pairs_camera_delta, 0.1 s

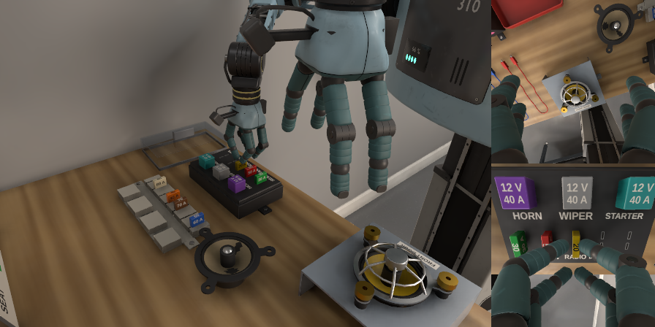R 1 -22 813, -1 85 52, -62 -41 67, 9, tips 19 -12 129, 19 14 130, -19 9 130, -19 -9 130. L 85 -19 360, 0 85 52, -24 -51 83, 112, tips 19 66 131, 19 -66 131, -19 -66 131, -19 66 131. Base. Camera 1328, 1 -85 -52

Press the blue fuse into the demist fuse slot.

R: position x=-25 y=+10 z=-50 rotation rx=+0.1 ry=+0.0 rz=+0.0 grip=+1 thumb thumb_x=+0 thumb_y=-1 thumb_z=+1 index index_x=+0 index_y=+0 index_z=+1 middle middle_x=+0 middle_y=+5 middle_z=+1 ring ring_x=+0 ring_y=-5 ring_z=+1 | L: position x=+0 y=+0 z=+0 | base forward=+0 left=+0 turn_left=+0.0
